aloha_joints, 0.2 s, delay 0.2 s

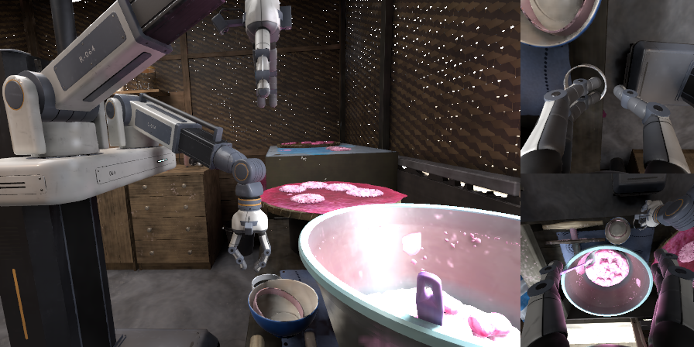R joints 16 113 124 0 -113 -106, 531 -309 1101, 0 0 -100, 0 100 0, 126, tips 0 -75 146, 12 74 147, -12 74 147. L joints -33 70 122 4 -69 32, 468 -123 700, -3 -6 -100, -100 -1 3, 17, tips 0 18 146, 12 -17 146, -12 -17 147. Torso joints 624. Camera 548 -777 1036, -7 99 -15, 100 6 -4
[-0.579, 1.213, 0.122, 0.072, -1.206, 0.560, 0.14, 0.000, 0.018, 0.146, 0.012, -0.017, 0.146, -0.012, -0.017, 0.147, 0.281, 1.973, 0.124, 0.000, -1.974, -1.852, 1.00, 0.000, -0.075, 0.146, 0.012, 0.074, 0.147, -0.012, 0.074, 0.147, 0.624]

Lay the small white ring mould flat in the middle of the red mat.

[-0.583, 1.174, 0.120, 0.001, -1.183, 0.586, 0.14, 0.000, 0.018, 0.146, 0.012, -0.016, 0.147, -0.012, -0.017, 0.147, 0.281, 1.973, 0.124, 0.000, -1.973, -1.852, 1.00, 0.000, -0.075, 0.146, 0.012, 0.074, 0.147, -0.012, 0.074, 0.147, 0.624]
